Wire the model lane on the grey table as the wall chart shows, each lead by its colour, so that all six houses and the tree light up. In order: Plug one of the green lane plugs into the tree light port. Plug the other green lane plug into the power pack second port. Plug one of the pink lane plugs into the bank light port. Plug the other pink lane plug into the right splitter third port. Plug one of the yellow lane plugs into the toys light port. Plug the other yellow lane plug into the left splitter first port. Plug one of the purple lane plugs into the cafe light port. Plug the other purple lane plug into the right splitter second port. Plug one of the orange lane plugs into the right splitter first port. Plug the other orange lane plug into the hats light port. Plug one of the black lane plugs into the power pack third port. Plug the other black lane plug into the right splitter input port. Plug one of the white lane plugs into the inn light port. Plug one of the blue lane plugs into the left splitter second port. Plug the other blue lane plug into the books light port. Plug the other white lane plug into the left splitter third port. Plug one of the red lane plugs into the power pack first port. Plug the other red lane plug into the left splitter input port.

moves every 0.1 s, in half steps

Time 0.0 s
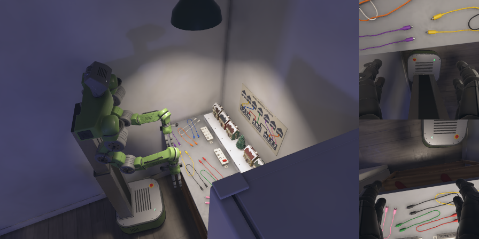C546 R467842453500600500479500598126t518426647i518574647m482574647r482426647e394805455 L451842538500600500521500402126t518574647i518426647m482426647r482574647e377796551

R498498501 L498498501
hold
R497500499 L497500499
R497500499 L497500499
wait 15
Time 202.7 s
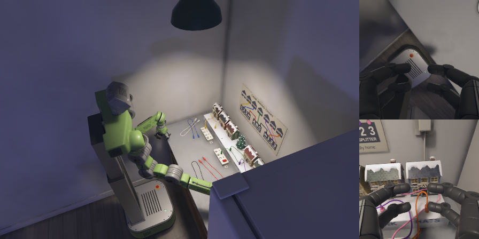C546 R595843434590527535536502407025t519479631i518520631m482521631r482478631e467809436 L437871562500600500595500468025t518520631i518479631m482479631r482521630e368832539

R470486513480444542500e554464461 Le500500500
R462494518472442547500
R450506525464444553500
R436514533456446556500
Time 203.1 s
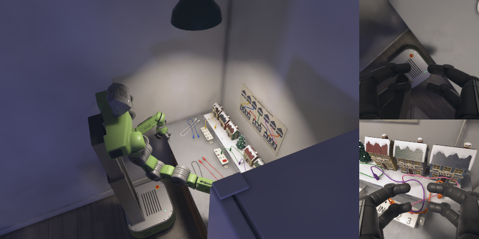C546 R586844438556561556569504427025t519479631i518520631m482521631r482479631e479798430 L437870562500600500595501468025t518520631i518479631m482479631r482521630e368832538

R418524541450446553500
R401530544447446547500
R384532547449444539500
R375530548455442531500
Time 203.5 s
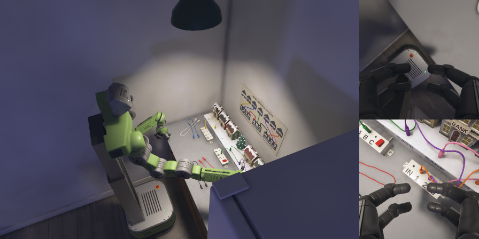C546 R565851447511591540589509456025t519479631i518520631m482521631r482479631e482794438 L437871562499600500595501468025t518520631i518479631m482479631r482521630e368832538

R371530548462440522500
R371532548466438517500
R372536547470438513500
R376540545474438511500
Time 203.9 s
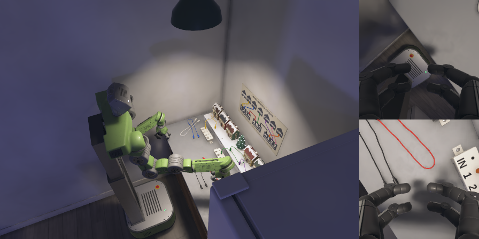C546 R537859455489598514599512494025t519479631i518520631m482521631r482479631e467800450 L437871562499600500595501468025t518520631i518479631m482479631r482521630e368832539

R388548538478442506500
R404556531483448503500
R438554520489462502500
R469544511495476503500
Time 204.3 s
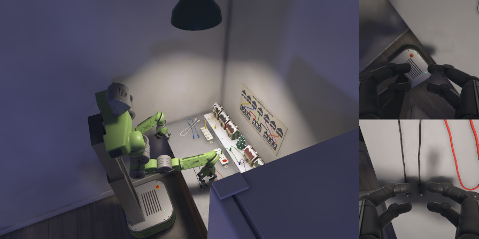C546 R518869461486599496595514528025t519479631i518520631m482521631r482479631e450811455 L437871562500600500595500468025t518520631i518479631m482479631r482521630e368832539

R490526503
R497510499501496502500
hold
hold
